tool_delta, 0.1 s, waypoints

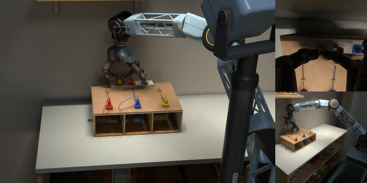R -57 836 1752, -2 98 18, 99 0 13, 7, tips 0 -17 158, 30 109 169, 0 14 160, -30 109 169. Base. Camera 985, 1 45 89, 100 -2 0

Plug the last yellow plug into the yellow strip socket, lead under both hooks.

R502500504500504500493t500502499i500500500m500497499r500500500 B501500500
